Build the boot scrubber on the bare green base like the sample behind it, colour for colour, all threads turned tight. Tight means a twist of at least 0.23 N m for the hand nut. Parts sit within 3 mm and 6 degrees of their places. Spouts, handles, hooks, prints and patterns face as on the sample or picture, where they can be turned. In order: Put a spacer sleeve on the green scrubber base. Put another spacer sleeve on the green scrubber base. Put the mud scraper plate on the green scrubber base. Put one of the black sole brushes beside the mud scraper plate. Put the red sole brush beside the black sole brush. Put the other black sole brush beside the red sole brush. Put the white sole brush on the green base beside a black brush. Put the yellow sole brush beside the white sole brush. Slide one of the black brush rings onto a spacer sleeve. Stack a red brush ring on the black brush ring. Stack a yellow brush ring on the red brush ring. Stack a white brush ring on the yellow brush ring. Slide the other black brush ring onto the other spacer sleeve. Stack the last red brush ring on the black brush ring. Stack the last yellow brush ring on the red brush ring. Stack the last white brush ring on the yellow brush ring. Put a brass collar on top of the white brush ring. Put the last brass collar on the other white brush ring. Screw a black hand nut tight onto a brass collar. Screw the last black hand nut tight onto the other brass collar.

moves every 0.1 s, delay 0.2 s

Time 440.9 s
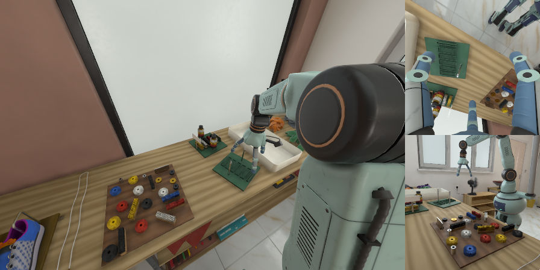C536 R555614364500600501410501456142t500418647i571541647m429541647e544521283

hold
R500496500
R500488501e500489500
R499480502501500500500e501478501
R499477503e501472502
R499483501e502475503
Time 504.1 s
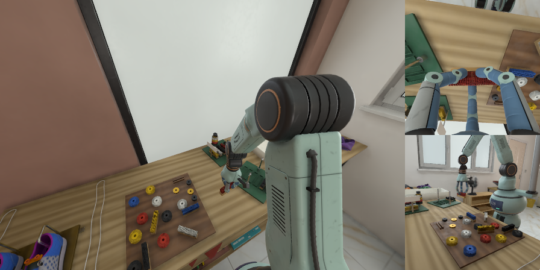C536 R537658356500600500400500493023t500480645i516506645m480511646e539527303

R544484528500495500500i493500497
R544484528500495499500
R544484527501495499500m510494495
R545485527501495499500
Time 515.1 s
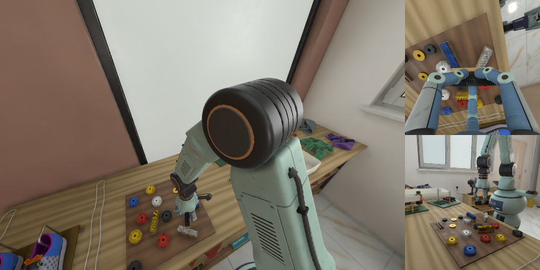C536 R487662326499600500456500410021t500483645i514505644m480512647e516527292

R543489532501511499500
R543489532501511499500
R543489531500510499500
R543489531500511499500t500506498i493501498m511492495
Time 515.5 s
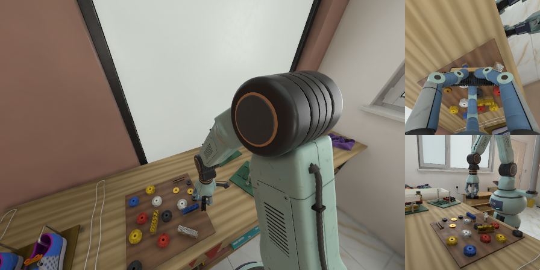C536 R506657340499600500442500418021t500483645i514505644m480512647e527525294

R542489531501511499500
R542489531501510499500
R543489532500510499500
R543490532500511499500
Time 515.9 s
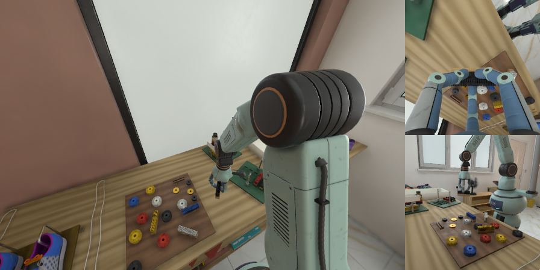C536 R525652353499600500430500429021t500484645i513506645m479512647e534525296

R544489532500511499500
R544489531500511499500
R543489531501511499500
R543489531501510500500
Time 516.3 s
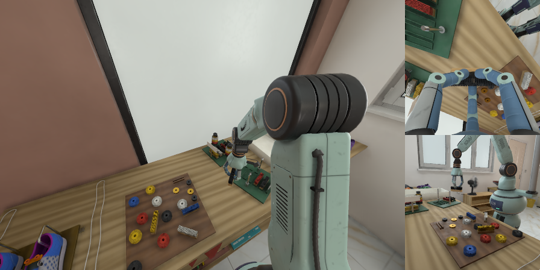C536 R544647367500600500419500441021t500484645i513506645m479512647e541527302

R543490531500510500500
R544492531500511499500
R544496531500511499500t500505497i493501497m511491494
R543506530501510499500
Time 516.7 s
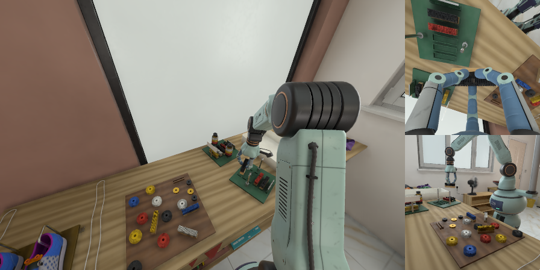C536 R563643380500600500411499454021t500484645i513506645m479512647e549531309

R539518528501509499500
R530532522501508500500i495498497m513493494
R521544515501506500500
R511548508
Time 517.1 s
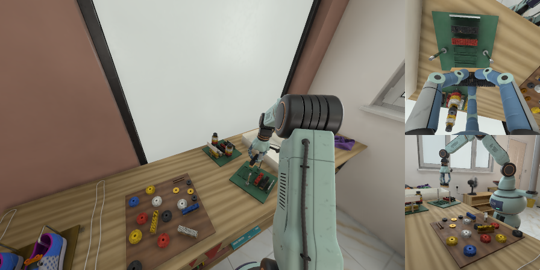C536 R581647393500600500405500468020t500484645i513506644m478511647e558540319

R504547503
R500537500
R499525500
R499512500
